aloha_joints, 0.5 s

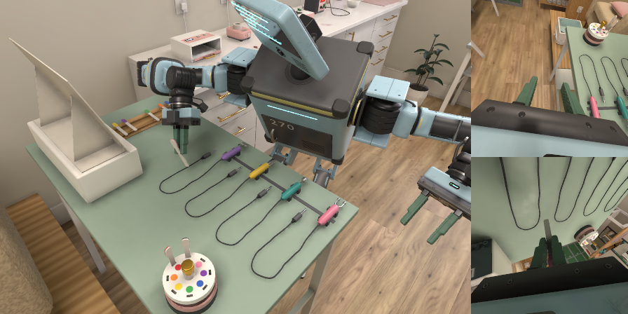R joints 121 68 -65 135 -97 78 -111, 471 -229 125, 52 29 -80, -7 95 30, 11. L joints 122 97 -66 124 -80 59 5, 475 401 171, 68 -32 -65, -43 -90 0, 47. Torso joints 307. Base. Camera 1007 271 685, -67 -39 -63, -50 86 0
[2.136, 1.694, -1.155, 2.172, -1.404, 1.037, 0.080, 0.43, 2.119, 1.189, -1.140, 2.353, -1.693, 1.360, -1.938, 0.10, 0.307, 0.000, 0.000, 0.000]

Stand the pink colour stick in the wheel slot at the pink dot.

[2.136, 1.695, -1.155, 2.172, -1.402, 1.036, 0.078, 0.43, 2.228, 0.616, -1.289, 2.018, -2.001, 1.593, -1.784, 0.00, 0.307, 0.000, 0.000, 0.000]
